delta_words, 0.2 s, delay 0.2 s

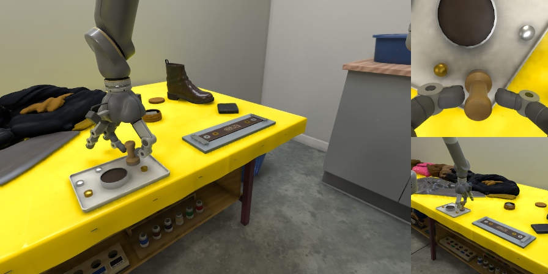R -213 301 521, 0 100 0, -90 0 43, 34, tips 0 -29 158, 30 124 157, 0 28 160, -30 124 157. Base. Camera 338, -1 44 90, 100 2 0

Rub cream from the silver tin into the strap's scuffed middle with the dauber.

R down 2 close 10t500504500i500501500m500494500r500501500 B500500500
